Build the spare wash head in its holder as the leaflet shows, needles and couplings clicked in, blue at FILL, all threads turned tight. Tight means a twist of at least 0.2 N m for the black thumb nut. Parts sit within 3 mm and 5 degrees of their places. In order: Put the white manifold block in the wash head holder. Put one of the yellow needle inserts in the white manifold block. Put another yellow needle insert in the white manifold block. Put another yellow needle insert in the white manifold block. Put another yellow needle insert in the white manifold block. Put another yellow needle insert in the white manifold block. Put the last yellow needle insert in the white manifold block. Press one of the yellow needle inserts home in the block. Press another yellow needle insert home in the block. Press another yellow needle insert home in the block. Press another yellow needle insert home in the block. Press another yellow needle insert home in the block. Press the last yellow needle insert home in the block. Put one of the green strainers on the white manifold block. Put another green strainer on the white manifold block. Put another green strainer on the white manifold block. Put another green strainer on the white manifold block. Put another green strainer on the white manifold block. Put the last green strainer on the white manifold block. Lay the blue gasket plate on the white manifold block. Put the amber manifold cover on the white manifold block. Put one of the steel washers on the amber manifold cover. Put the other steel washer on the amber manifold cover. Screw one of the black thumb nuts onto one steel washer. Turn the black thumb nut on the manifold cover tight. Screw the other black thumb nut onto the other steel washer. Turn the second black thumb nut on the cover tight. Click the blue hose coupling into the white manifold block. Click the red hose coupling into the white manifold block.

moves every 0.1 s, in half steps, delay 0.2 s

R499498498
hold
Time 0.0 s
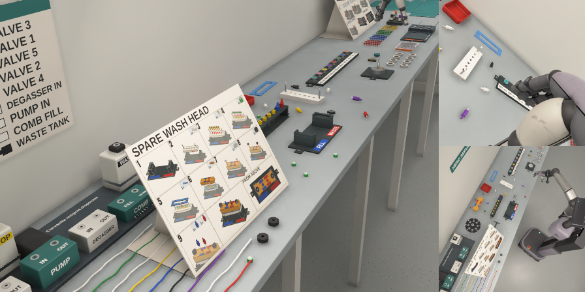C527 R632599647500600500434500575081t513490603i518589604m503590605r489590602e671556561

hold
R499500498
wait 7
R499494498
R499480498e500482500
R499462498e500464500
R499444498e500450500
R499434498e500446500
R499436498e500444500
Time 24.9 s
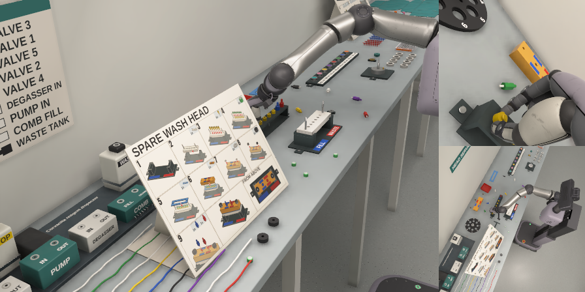C527 R516663599500600500415500553003t513529604i513550605m505537555r491535549e599589617

R529432497
R559434496503500501500
R592448493503500503500
R617462492t501507498i501494498
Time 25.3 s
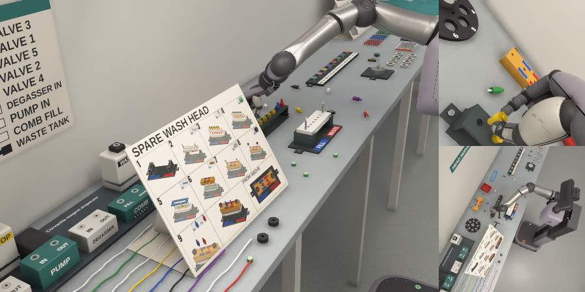C527 R518654599500600500415500553003t513529604i513550605m505537555r491535549e601584618

R633478492501500504500t501508498i501493498r500501499
R639490492501500504500t501509497i501491497m500500499
R637498493t501511497i501490497m500500498r500501499
R628504492501500502500t502511496i502489496r500501499
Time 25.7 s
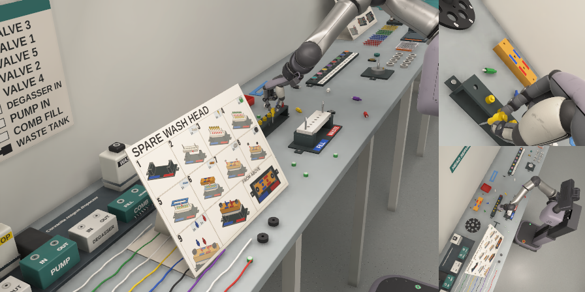C527 R539648597497600502415496553002t513529604i513550605m506537555r491535549e612568625

R607510494501500502500t502512496i502487496m500501498
R580514496r500500499
R549510498
R525506497502500499500t501508497i502491497r500500499
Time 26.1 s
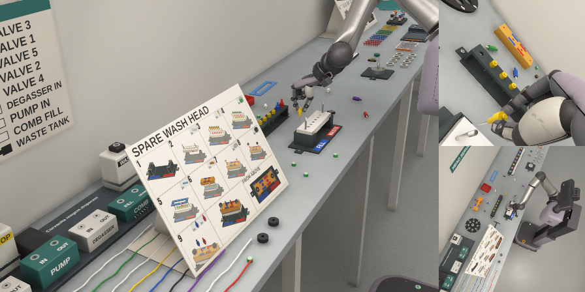C527 R555649596495600502415495553002t513530604i513550605m506538553r491536548e619562628

Rt500505498i501495498m500500501
Rm500499502r500500501
Rt500506499r500499502
R500500500
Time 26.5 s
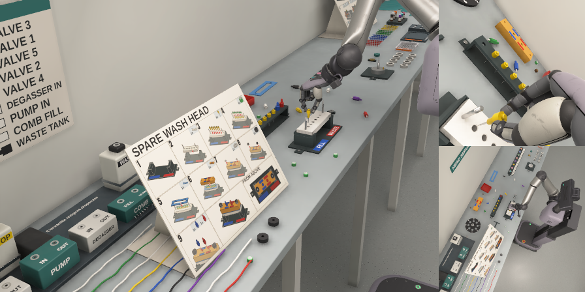C527 R560650596495600503415494553003t513529604i513550605m506538553r491536547e620561628

R500502500499500498500
R501508502499500496500
R501516502
R501524502499500496500
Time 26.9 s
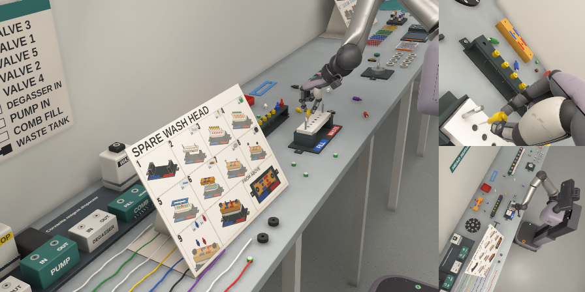C527 R560651596496600503415495553002t513529605i513550605m506537554r491535549e620561629

R500528500
R499532498
R499530498
R499526498
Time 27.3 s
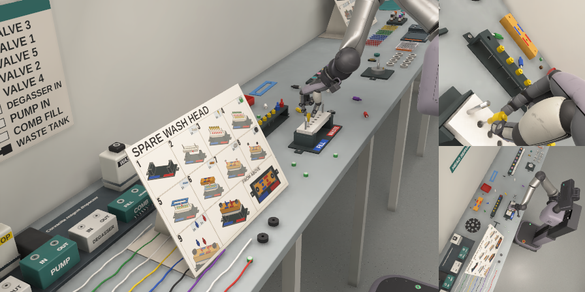C527 R560655597498600502415497553002t513529605i513550605m506537554r491535549e618563629

R500520500
R500518500
R502516499
R501518497
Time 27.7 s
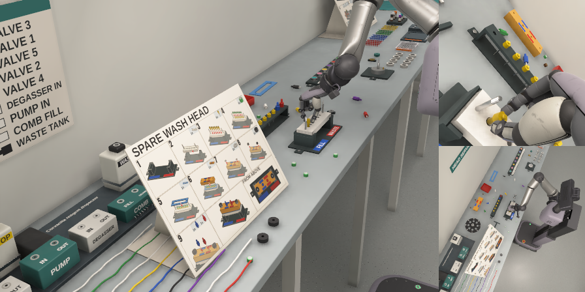C527 R560659597498600502415497553002t513529605i513550605m506537554r491535549e616566628

R499514498t500503499i500497499
Rt500499500i500499500
Rt500498500i500501500
Rt500497500i500503500
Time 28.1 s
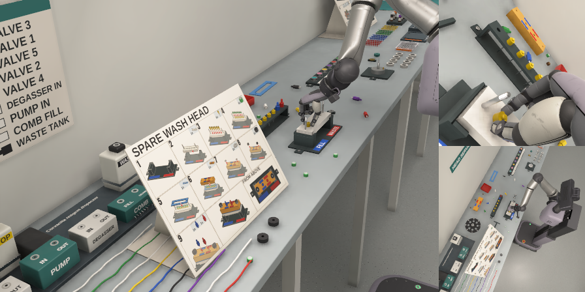C527 R560661597498600502415497553003t513529605i513551605m506537554r491535549e615567628

Rt500496500i500504500
Rt500493500i500506500m500500502r500499502
Rt500492500i500504500m500501503r500499504
R502500499t500493500m500500504r500499505
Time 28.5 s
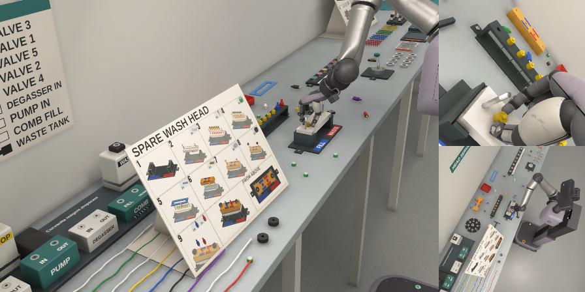C527 R560661597498600502415497553008t513525604i513555605m506537555r491535549e615567628

Rt500495500m500500505
Rm500500502r500500503
Rm500500502
Rm500500502
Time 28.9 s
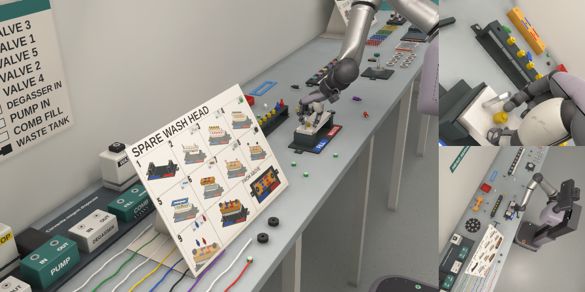C527 R560661597498600502415497553015t513520604i513557605m506537560r491534555e615567628

Ri499500500
Rt499499500
hold
Rt499500500
R501496497m500499501
R499480498t499501501
R496456500t500501501
R477430503t500502500
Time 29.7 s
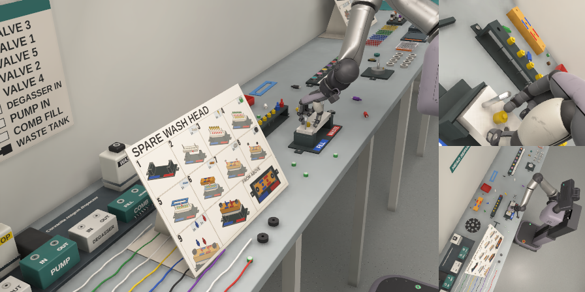C527 R560661597498600502415497553015t512519604i512557605m506537562r491534555e615567628

R454414508
R418418516499500498500
R389436523e487514499
R369468527
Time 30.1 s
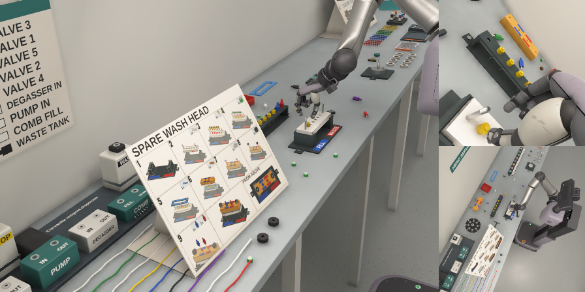C527 R555650598498600502415497553013t512521605i512557605m506536563r491534555e619562628

R363498529497500499500
R367532528
R380560524499500498500
R410582519
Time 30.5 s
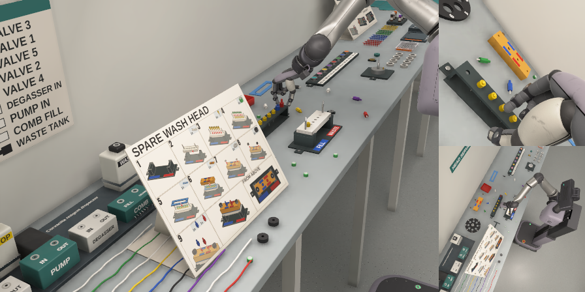C527 R535645602499600501415499553013t512521604i512557605m506536563r491534555e611570626

R442590512
R472582505
R489566500
R497540499
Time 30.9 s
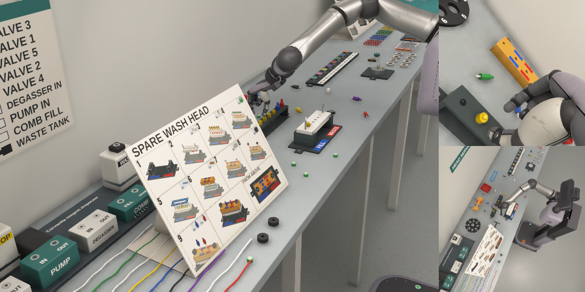C527 R521658605501600500415500553013t512521604i512557605m506536563r491534555e603584622

hold
hold
Rt500504500i500496500
R502500499t500505500i500495500
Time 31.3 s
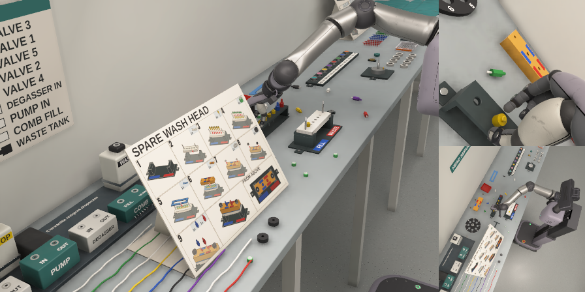C527 R520665606500600501415500553013t512521604i512557605m506536563r491534555e601587622

Ri501495500
Rt500504500
Rt501502499i501496499
Rt501506498i501492497m500500498r500500499
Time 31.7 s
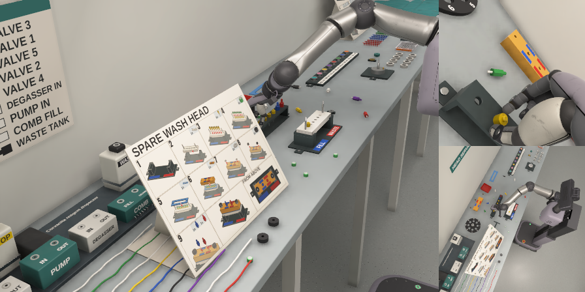C527 R520665606500600501415500553008t512525605i513554606m506536563r491534555e601587622

Rr500500497
Ri501493498m500500497
Rt501506499i501494499m500500497
Rt501507498r500500498
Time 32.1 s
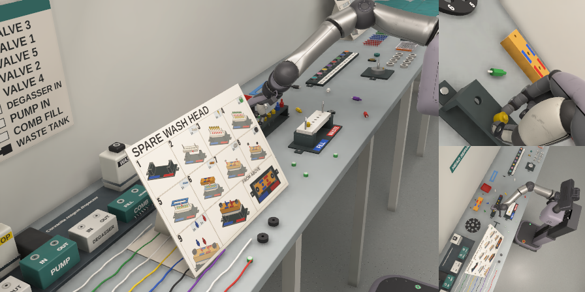C527 R520665606500600501415500553003t513528604i513550604m506536561r491534553e601587622

Rt501509498i501492498m500500497r500500498
Rt500510497i501490497r500500498
Rt501511496i502489496m500500497r500500498
R501490497r500501498
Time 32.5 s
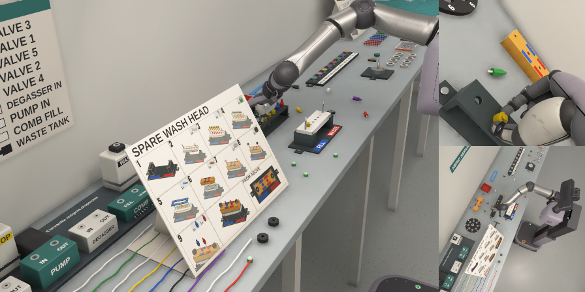C527 R520665606500600501415500553002t513529604i513550605m506536557r491534551e601587622

R501476497t501507498i501493498m500500497r500501498
R501458497t500504499i500496499m500501498
R502444499m500501499
R514434499m500501501
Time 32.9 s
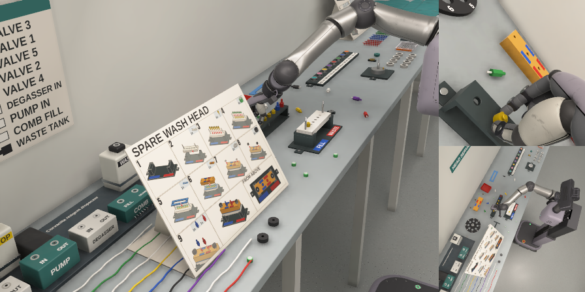C527 R520663606500600501415500553002t513529604i514550605m506536554r491535549e602585622

R539432495r500500501
R570438491501500502500
R602454485501500504500
R623470483t501506499
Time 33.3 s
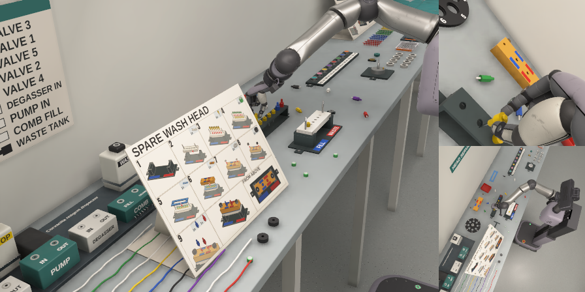C527 R523653605500600501415500553003t513528604i513550605m506538555r491535549e606577624

R633484483503500503500t501507498i501494498
R633494483503500503500t501508498i501492498m500500499r500501499
R631502484503500503500t501509497i502491497r500501498
R615508486t501510497i502490497m500500498
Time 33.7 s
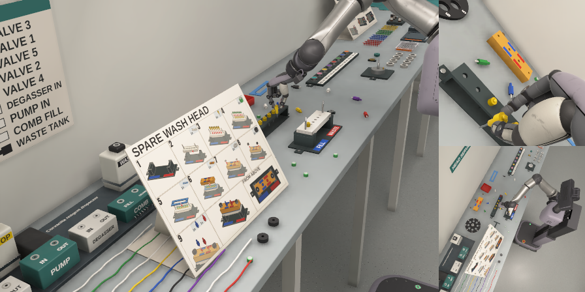C527 R542648603497600502415497553003t513529604i513550605m506538555r491535549e617565629

R592512489503500501500t501511496i502489496
R562512493
R535508495t501507498i501493498
R514504497t500504499i500496498
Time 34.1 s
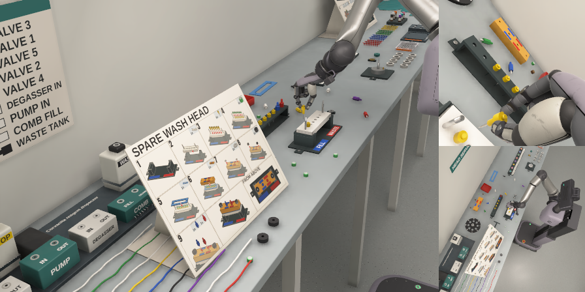C527 R558649601496600503415495553002t513529604i514550605m506538553r491536547e622561630

Rm499500501r500500501
Rt501504499m499500502r500499501
Rr500499502
hold
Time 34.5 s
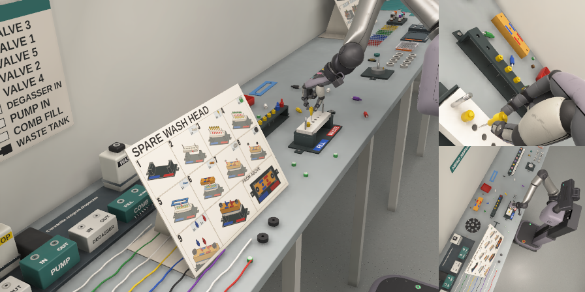C527 R562650600496600504415494553003t513528604i513550605m505538553r491536548e623560631

R500502500496500501500
R500504500494500502500
R501506502493500503500
R500508500493500503500
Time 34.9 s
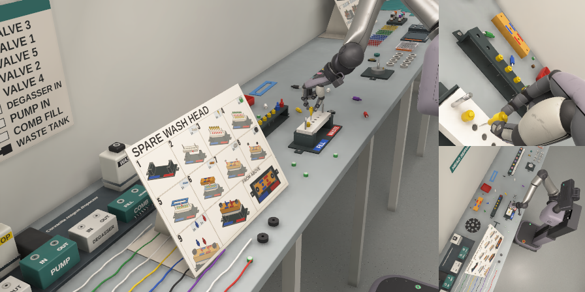C527 R562650600496600503415495553003t513528604i513550605m505538555r491535549e623560631

R502516499
R502524499
R502530499
R499532498
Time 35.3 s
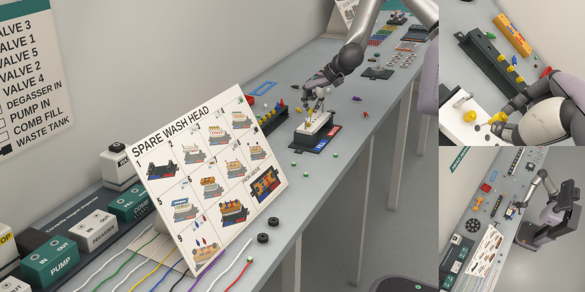C527 R562652601494600499415495553003t513528604i513550605m505538555r491535549e623562633

R499528498
R499524498
R500518500
R500518500
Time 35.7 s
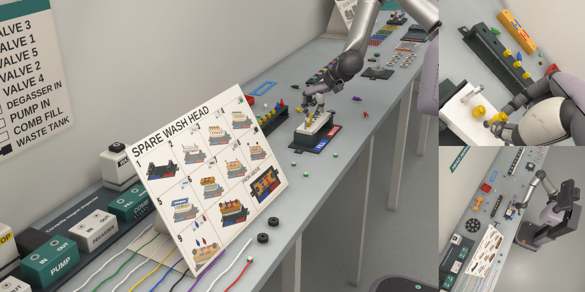C527 R562657601494600499415495553003t513528604i513550605m505538555r491535549e620564633

R500516500
R499516498t500504499i501497499m500500501
Rt500501500i500499500m500500501
Rt500499500i500501500m500500499
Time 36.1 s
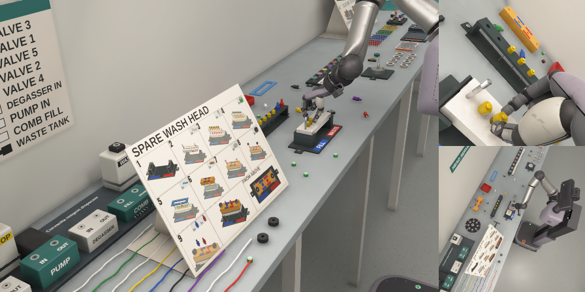C527 R562660601494600499415495553003t513528604i513550605m505537555r491535549e618566633

Rt500498500i499502500m500500499
Rt500497500i500503500
Rt500496500i500504500
Rt500496500i500502500
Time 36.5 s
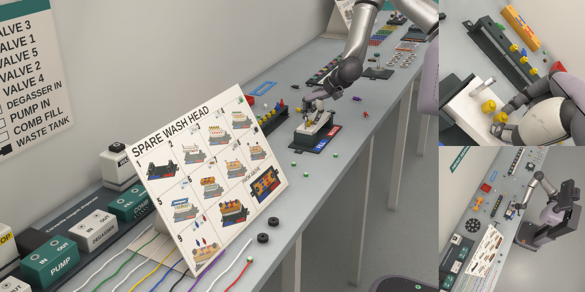C527 R562661601494600499415495553006t513527604i513552605m505537554r491535549e618567632

Rt500496500i500501500
hold
hold
R499480498
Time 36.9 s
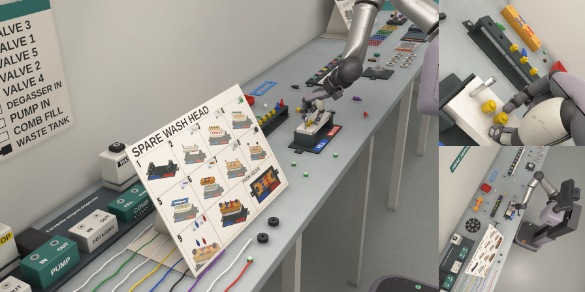C527 R562661601494600499415495553010t513523604i513555605m505537554r491535549e618567632

R492458501t501498500
R461446509499500498500t500499500i499501500m500500502r500499502
R423446522500500496500i500502500m500501503r500499504e506492498
R390462531m500500504r500499504
R369478538502500495500i500502500m500501503r500500504
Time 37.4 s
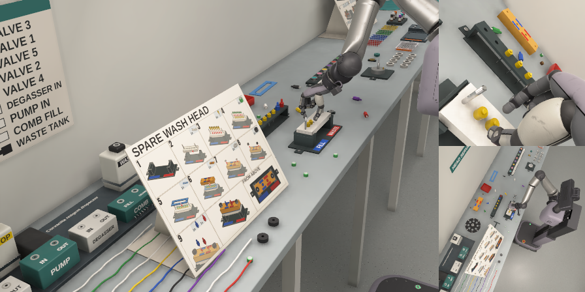C527 R560657601494600499415495553012t513522604i513555605m505537554r491535550e620564632

R360500539502498495500m500498504
R363518540502498495500m500499504
R384542533
R412558527501500497500
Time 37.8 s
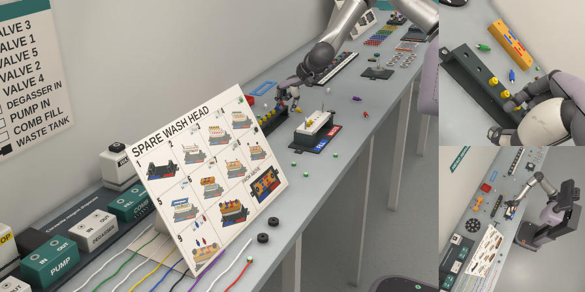C527 R538653608498600500415499553013t513521604i513558605m505537560r491534555e613571629

R448562514m500500501
R474556506
R492538501
hold
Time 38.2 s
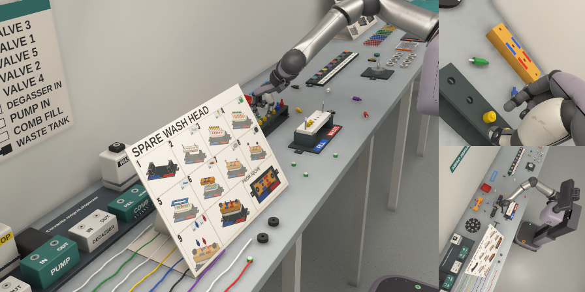C527 R525660612500600500415500552013t513521604i513558605m505536562r491534555e606580627

hold
Rt500503500i500498500
Ri500497500
hold
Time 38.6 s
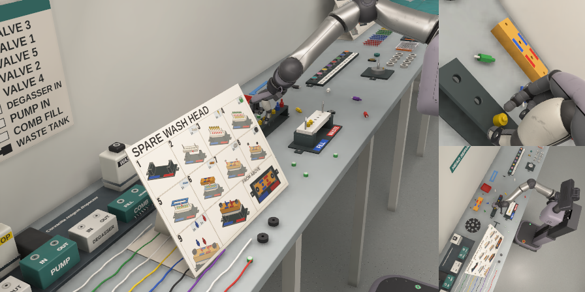C527 R524665612500600500415500553013t513521604i513558605m505536562r491534555e605583626

Rt500503500i500497500
Ri500497500
Ri500497500
Rt499503500i499501500
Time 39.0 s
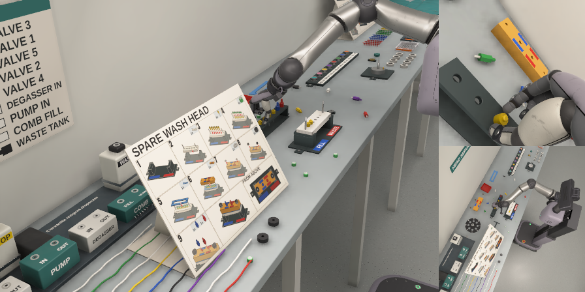C527 R524665612500600500415500552007t513526604i513555605m505536562r491534555e605583626

hold
Ri500502500
Rt500503500i500501500
hold
Rt500499500i500499500
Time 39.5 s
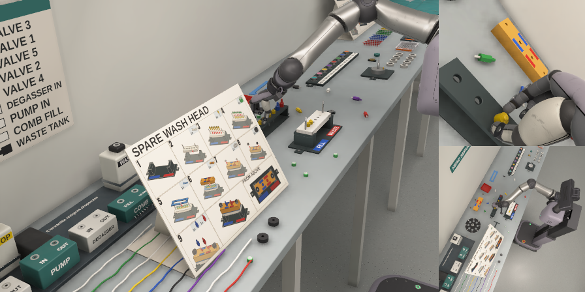C527 R524665612500600500415500552006t513528604i512556605m505536562r491534555e605583626

Rt501503499i501495499m500500499
Rt501508497i502490497m500500497r500500498
Rt501509497i501490497
Rt501509497m500500497r500500498
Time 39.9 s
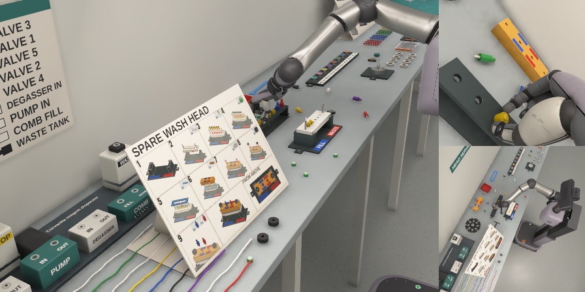C527 R524665612500600500415500553004t513529604i513554605m505536562r491534555e605583626

Rt501510497i501492498m500500497r500500498
Rr500500498
Ri501491497m500500497r500500498
Rr500500498
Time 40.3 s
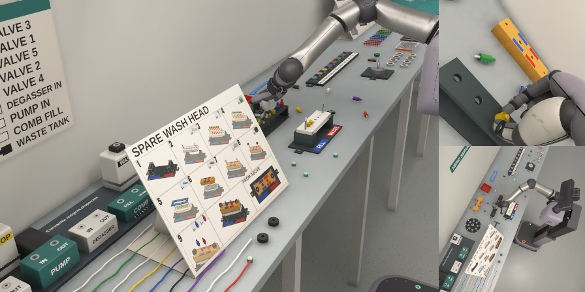C527 R524665612500600500415500553001t513530603i513551604m505537558r491534552e605583626

Rm500500497r500500498
hold
Rr500501498
R502490499m500501499r500501498
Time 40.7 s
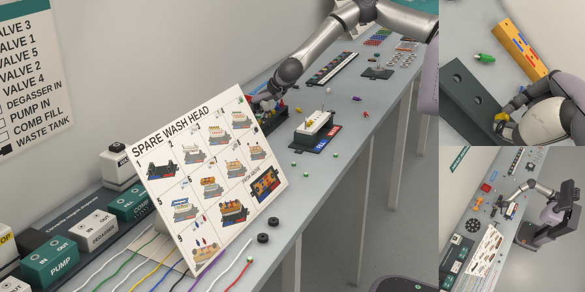C527 R524665612500600500415500553001t513530604i513551604m505537554r491534550e605583626

R502476499
R502460499
R501446497m500501499r500501499
R513436495
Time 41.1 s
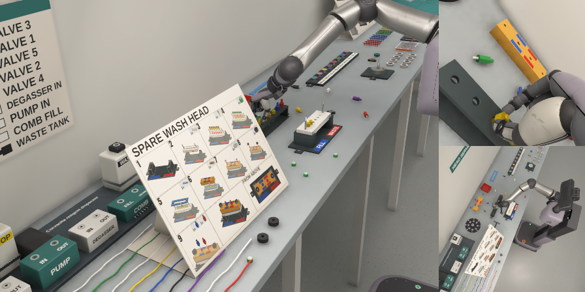C527 R524662612500600501415500552001t513530604i513551604m505537553r491535548e605582627

R536430492
R566438487501500502500
R596452481501500504500
R618470477503500503500
